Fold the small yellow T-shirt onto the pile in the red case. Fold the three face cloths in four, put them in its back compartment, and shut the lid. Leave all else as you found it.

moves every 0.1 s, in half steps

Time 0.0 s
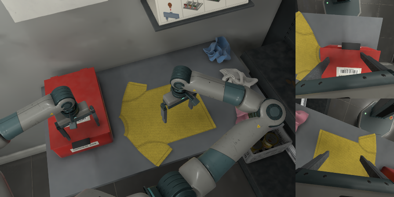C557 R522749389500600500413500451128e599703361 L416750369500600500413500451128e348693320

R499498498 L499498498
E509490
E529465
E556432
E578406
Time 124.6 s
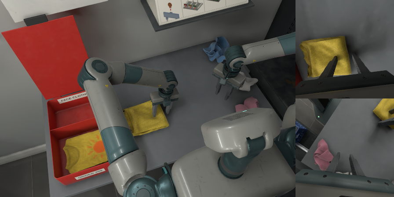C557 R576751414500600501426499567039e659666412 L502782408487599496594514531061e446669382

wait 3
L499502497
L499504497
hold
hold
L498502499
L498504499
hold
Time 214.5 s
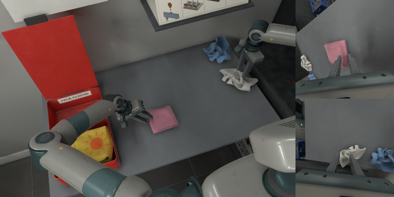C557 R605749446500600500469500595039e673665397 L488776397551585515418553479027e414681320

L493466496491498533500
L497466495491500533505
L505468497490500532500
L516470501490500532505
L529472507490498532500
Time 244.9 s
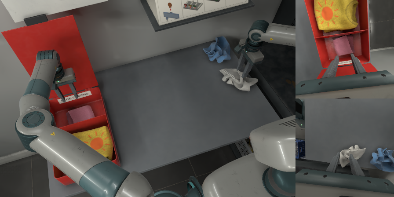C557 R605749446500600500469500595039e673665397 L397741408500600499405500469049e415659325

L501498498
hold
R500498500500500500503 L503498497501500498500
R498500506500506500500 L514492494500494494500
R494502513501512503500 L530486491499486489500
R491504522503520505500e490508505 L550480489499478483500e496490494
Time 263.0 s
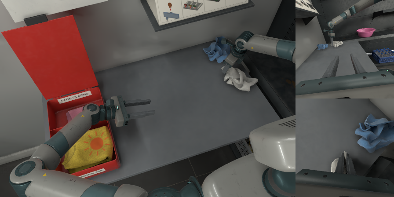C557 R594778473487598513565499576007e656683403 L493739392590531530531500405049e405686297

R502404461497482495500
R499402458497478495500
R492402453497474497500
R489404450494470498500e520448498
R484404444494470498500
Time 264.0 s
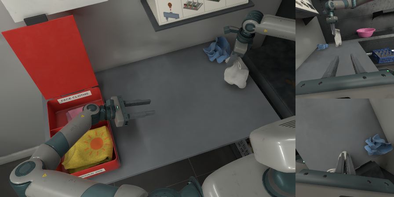C557 R588737451488599505531499595007e667663401 L493739392590531530531500405049e405686297

R462420442496472499500
R460422443498472499500
R457426444497474501500
R453426443499474502500
R451428442499476504500e474466510
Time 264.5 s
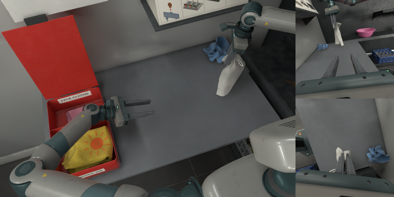C557 R579721440487599501511500599007e665656402 L493739392590531530531500405049e405686297

R448430441499476504500e469462511
R444432440499476502500
R440434439499476502500
R436434437499474502500
R436436437499476504500
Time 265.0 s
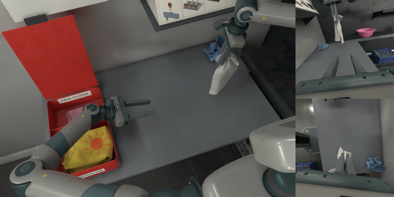C557 R568708428486599499495500600007e658648404 L493739392590531530531500405049e405686297

R432438436499476504500
R430442436499476504500
R424444436499474502500
R425448438499476502500
R435456447499480502500
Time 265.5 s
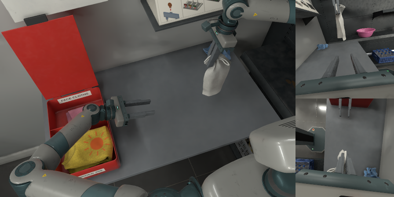C557 R551694414484599496475500597007e645641407 L493739392590531530531500405049e405686297

R450468459499484502500
R473480474
hold
hold
hold
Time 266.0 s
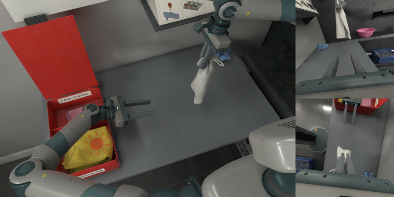C557 R544690409484599495469500595007e639639408 L493739392590531530531500405049e405686297

hold
hold
hold
hold
R504500499
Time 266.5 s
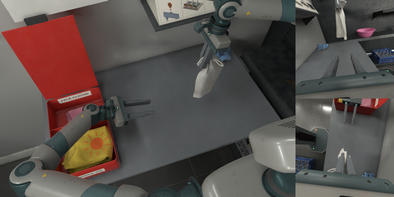C557 R544690409484598495469500595007e639639408 L493739392590531530531500405049e405686297

hold
hold
hold
hold
hold
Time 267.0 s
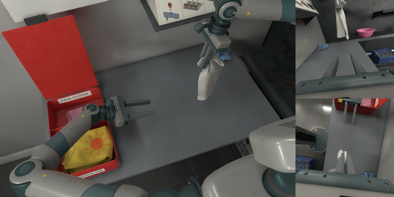C557 R544691409484598495469500595007e639639408 L493739392590531530531500405049e405686297

hold
hold
hold
hold
hold
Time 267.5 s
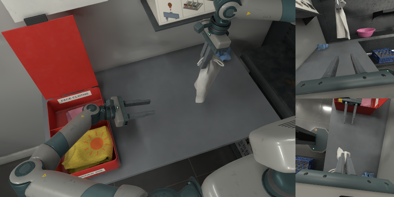C557 R544691409484598495469500595007e639639408 L493739392590531530531500405049e405686297

hold
hold
hold
hold
hold
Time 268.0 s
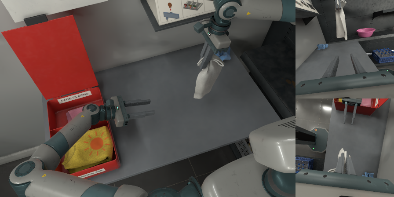C557 R544690409484598495469500595007e639639408 L493739392590531530531500405049e405686297

hold
hold
hold
hold
hold
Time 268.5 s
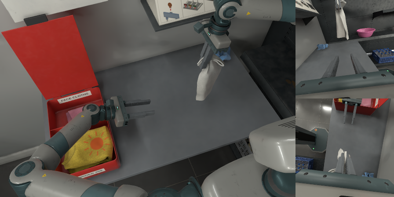C557 R544690409484598495469500595007e639639408 L493739392590531530531500405049e405686297

hold
hold
hold
hold
hold
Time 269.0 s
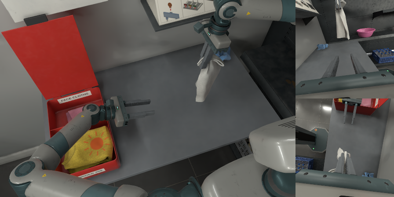C557 R544691409484598495469500595007e639639408 L493739392590531530531500405049e405686297

hold
hold
hold
hold
hold
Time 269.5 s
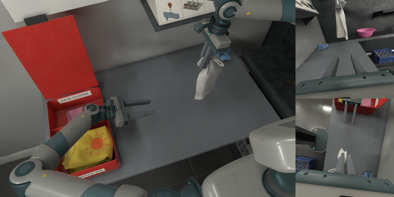C557 R544691409484598495469500595007e639639408 L493739392590531530531500405049e405686297

hold
hold
hold
hold
hold
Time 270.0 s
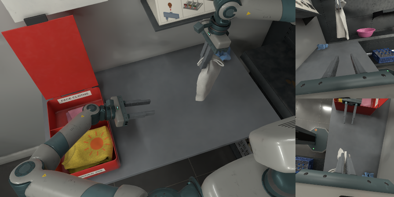C557 R544691409484598495469500595007e639639408 L493739392590531530531500405049e405686297

hold
hold
hold
hold
hold
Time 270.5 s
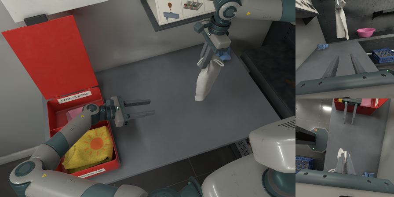C557 R544691409484598495469500595007e639639408 L493739392590531530531500405049e405686297

hold
hold
L516492501501504498500
L534484505501506496496
L556474508502510494500
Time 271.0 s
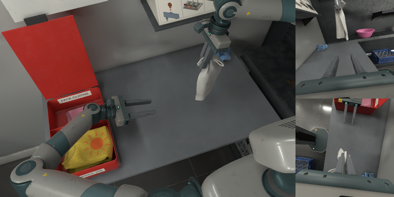C557 R544690409484599495469500595007e639639408 L495738393591530528530500405049e406687299

L570468510502512492493e519504550
L581468509503514490500
L583472510503514490496
L584478508503514490500
L583480510503514490497
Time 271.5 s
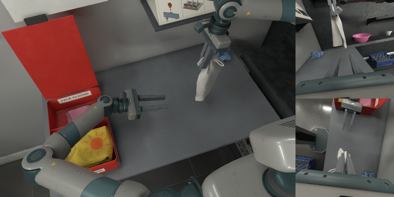C557 R544691409484599495469500595007e639639408 L511732395595524520520500402038e411689309

L584486508503512490500
L584490508502510492500
L584498508e536520552
L583502510501502498495e534512551
L584506508
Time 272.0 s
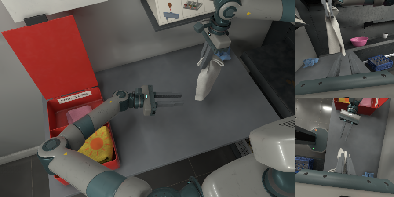C557 R544691409484599495469500595007e639639408 L529731397597519513514500401030e418694320

L584508508
L581510509
L579512509
L567510507
L551508506
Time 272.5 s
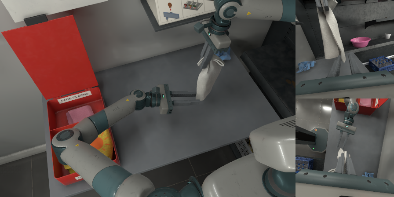C557 R544690409484598495469500595007e639639408 L544733399597519513514500401030e426697329

L528504503
hold
hold
hold
hold
L501498498500500500470
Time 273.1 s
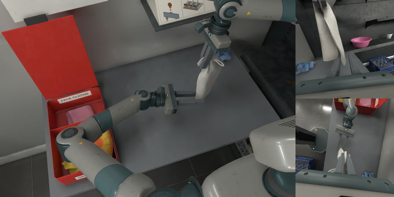C557 R544690409484598495469500595007e639639408 L549734400597519514514500401030e428698331

hold
hold
hold
hold
hold
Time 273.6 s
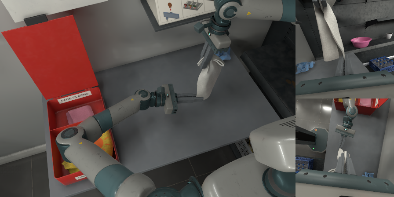C557 R544691409484598495469500595007e639639408 L549734400597519514514500401003e428698331

hold
hold
hold
hold
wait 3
R506500502498500506500 L482494490499500508500
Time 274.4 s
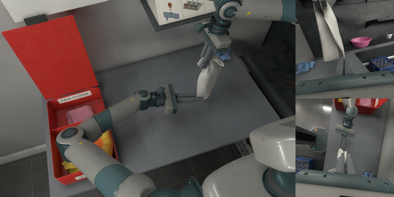C557 R544691409483598495469500595007e639639408 L549734400597519514514500401003e428698331

R510502507496500511500 L464490480497498516500
R515508513494500519500e548530494 L440482472494496525500
R516512516493498523500 L425476465492496531500
R516518516491498527500 L417466465492496537500e449344483
R515524513491500529500 L414460466492496539500e461334485
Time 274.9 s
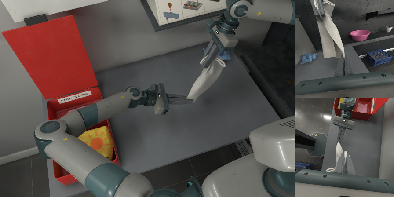C557 R547693412471595490468500595007e649645407 L537730395592536515517499401003e418679327

R511532510491500529500e541542490 L417454471491494541500e475326486
R506538506491500529500e555562486 L420450474489494541500e490330486
R499540502493500529500 L425444478491494541500e501330484
R497546497493500529500 L430440482491496541500e515336486
R492548493491500529500 L437438486491496541500e527344488
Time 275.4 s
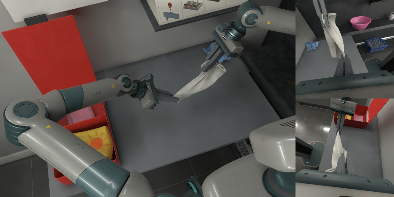C557 R547701413452586484469500595007e661658403 L520720390577561516522499402003e415642323

R489550490491500529500 L442436492489496541500e533356488
R483552486491500529500 L447434495489494541500e535380488
R476552482491500527500 L450432499490494539500e532404487
R469554478491500527500 L457432503492494539500e533424496
R462552473491500527500 L462434507492494539500e539428502
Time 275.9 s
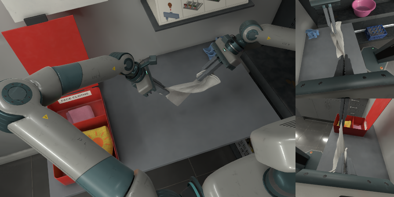C557 R542713410434571478469500595007e667672400 L509705390553584513527498404003e422617320

R457554469491500527500 L471434512492494539500e548432513
R455552469492500525500 L477434514492494539500e553438519
R461544471493500521500 L483444513493494534500
R472536476495500515500 L487454508495496523500
R486526485 L490470505498498514500
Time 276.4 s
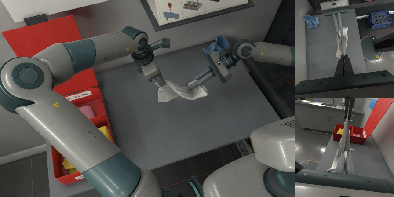C557 R532721404421556474469500595007e667685397 L505695393530595510531500405003e432604323

hold
hold
hold
hold
hold
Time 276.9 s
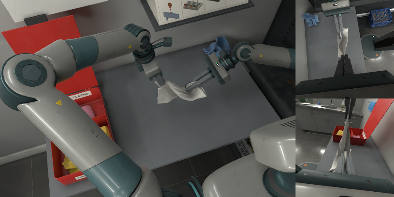C557 R531721404420554474470500595007e667687397 L505695393528596509531500405003e434602324

hold
R501498498500500500500
hold
hold
hold
